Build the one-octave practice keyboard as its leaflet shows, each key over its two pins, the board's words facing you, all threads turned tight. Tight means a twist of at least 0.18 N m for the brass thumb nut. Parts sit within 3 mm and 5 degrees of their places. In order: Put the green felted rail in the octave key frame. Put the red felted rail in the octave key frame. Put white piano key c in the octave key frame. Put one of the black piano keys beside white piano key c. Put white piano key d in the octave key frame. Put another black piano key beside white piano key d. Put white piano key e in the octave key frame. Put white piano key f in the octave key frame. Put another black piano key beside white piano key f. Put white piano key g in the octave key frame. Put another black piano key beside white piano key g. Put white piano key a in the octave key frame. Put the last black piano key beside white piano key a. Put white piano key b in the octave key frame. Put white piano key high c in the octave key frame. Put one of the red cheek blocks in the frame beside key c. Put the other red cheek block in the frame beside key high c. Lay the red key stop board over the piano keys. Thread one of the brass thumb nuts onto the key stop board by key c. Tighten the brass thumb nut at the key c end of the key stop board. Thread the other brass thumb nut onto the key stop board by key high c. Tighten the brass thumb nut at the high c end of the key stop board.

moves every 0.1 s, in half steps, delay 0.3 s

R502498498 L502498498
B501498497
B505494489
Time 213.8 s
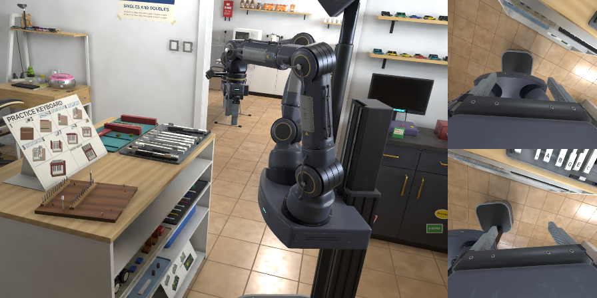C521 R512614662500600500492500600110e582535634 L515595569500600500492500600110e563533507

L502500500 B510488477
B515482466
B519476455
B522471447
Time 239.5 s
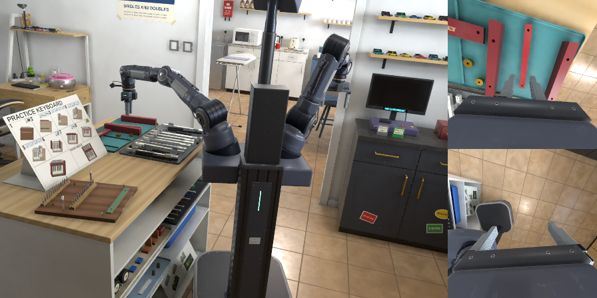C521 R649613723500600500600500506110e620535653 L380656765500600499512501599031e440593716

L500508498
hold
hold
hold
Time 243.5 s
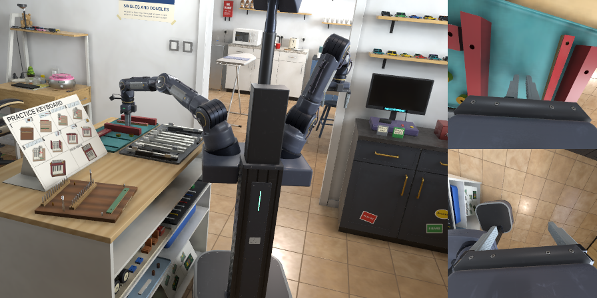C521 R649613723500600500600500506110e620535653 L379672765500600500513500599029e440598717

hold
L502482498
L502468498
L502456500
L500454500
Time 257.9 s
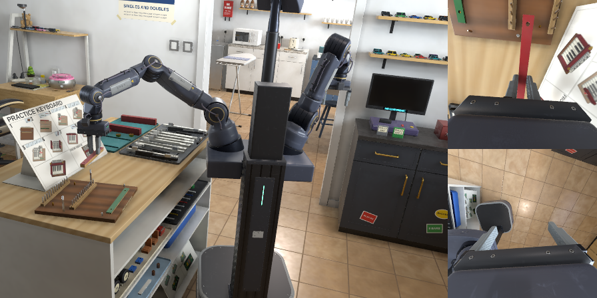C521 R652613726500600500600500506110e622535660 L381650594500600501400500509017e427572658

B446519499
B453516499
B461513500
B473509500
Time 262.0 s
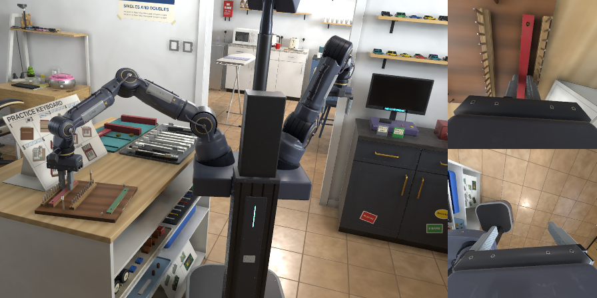C521 R642613691500600500600500506110e612535622 L371669561500600500400500510017e412580620

L502500500500500500510
L502500500500500500508
hold
hold
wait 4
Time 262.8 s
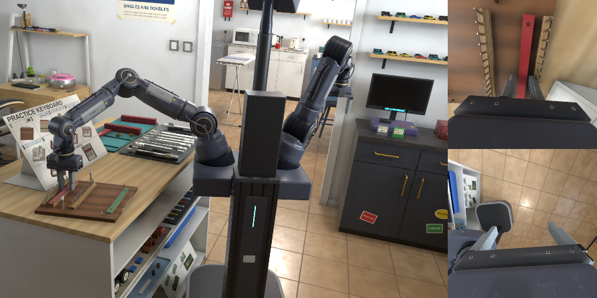C521 R642613691500600500600500506110e612535622 L371669561500600500400500510025e412580620

L500482500
L502462502
L506440511
L512428527500500500503
L522438556500502500500
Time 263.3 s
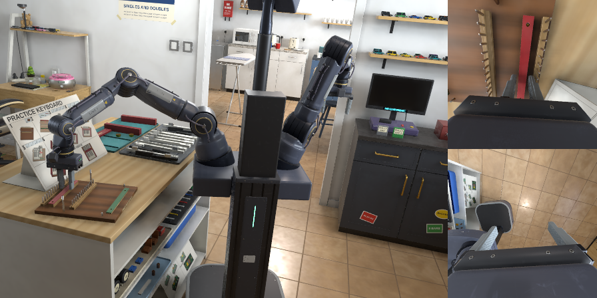C521 R642613691500600500600500506110e612535622 L371665561500600500400500510025e413578621

L532456584500504500500
L536478602500506500500e550438568
L539490610500506500500
L542498611500504498500
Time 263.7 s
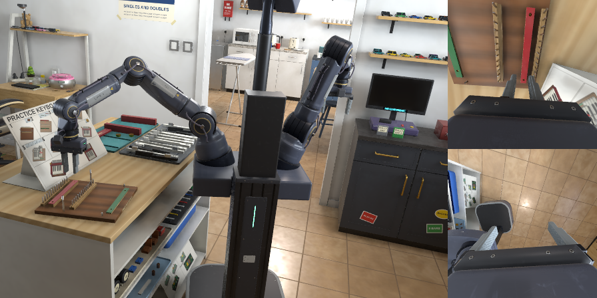C521 R642613691500600500600500506110e612535622 L375653572500600500401500511028e421566629

L541500609498504498504
L539500610498506500500
L539498610500506500500
L542498611500506498500
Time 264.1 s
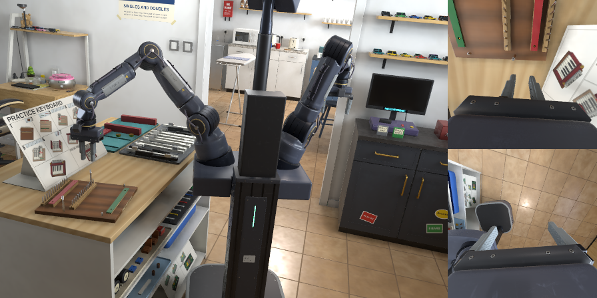C521 R642613691500600500600500506110e612535622 L384652597500600499401500515032e434553641

L539498610500506498503
L540498612
L540500612500504500500
L539500610500506500500e540486515
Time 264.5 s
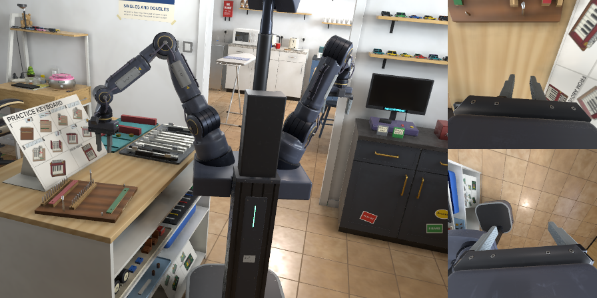C521 R642613691500600500600500506110e612535622 L393652624500600498402500520035e448543644

L540498612500506500503
L540498612500506500500
L541500609500506500500
L538504602500506498500
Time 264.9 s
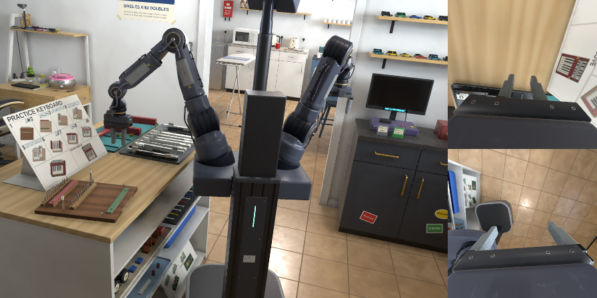C521 R642613691500600500600500506110e612535622 L400652645499600498403500523038e458540647

L532508588
L522520559502502500500
L513530537
L506530515
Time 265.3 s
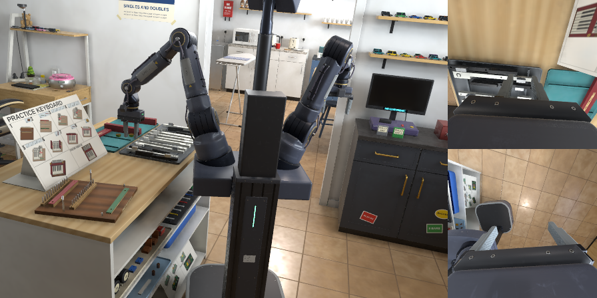C521 R642613691500600500600500506110e612535622 L409653669500600497404501527038e464541656

L501524504
L500518498500502500500
L500512498
L502506498
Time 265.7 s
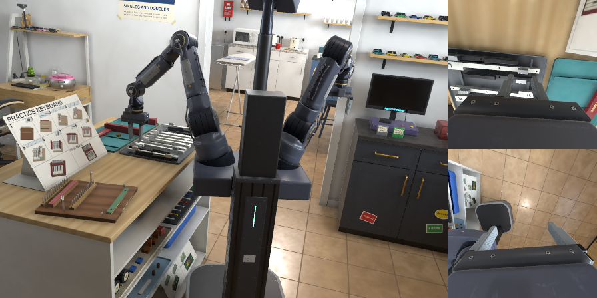C521 R642613691500600500600500506110e612535622 L410659673500600498404500527038e463543662

hold
hold
hold
hold
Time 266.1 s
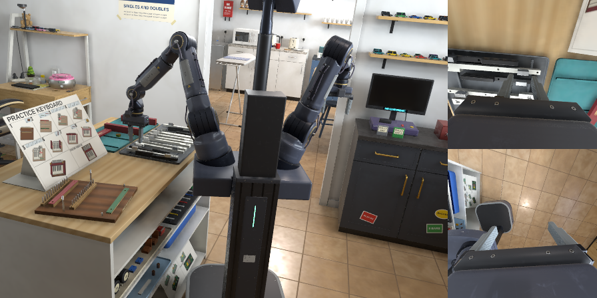C521 R642613691500600500600500506110e612535622 L410661672500600497404500528038e462544663

hold
L499500496
hold
L499498496
L500498498
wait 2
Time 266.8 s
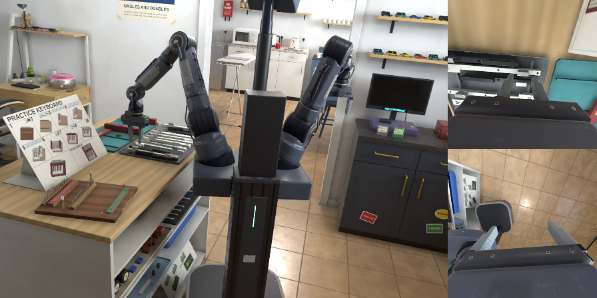C521 R642613691500600500600500506110e612535622 L409661672500600497404500528038e462544663

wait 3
L499510496502500500500
L497522496
L497528496
L498526498502500500500
L500522498
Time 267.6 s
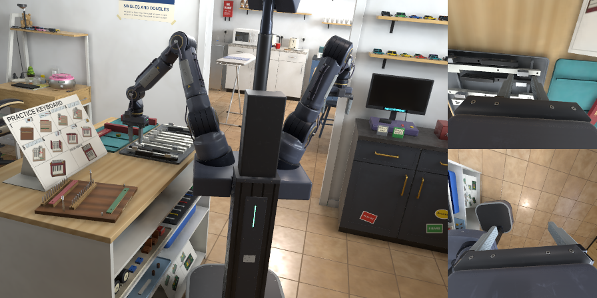C521 R642613691500600500600500506110e612535622 L409662672500600498404500528038e460545664

L500518498
L500510498
hold
hold
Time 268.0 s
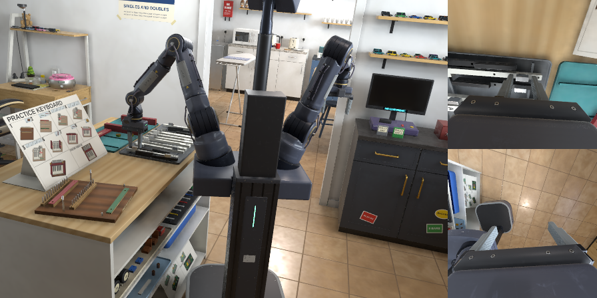C521 R642613691500600500600500506110e612535622 L409668672500600499404500528038e457548666

L502498498500500500462
hold
hold
hold
hold
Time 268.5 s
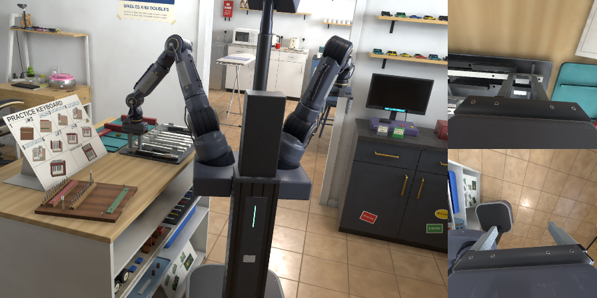C521 R642613691500600500600500506110e612535622 L409669672500600499404500528038e457548666

hold
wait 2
L500482498
L500462498
L499438496
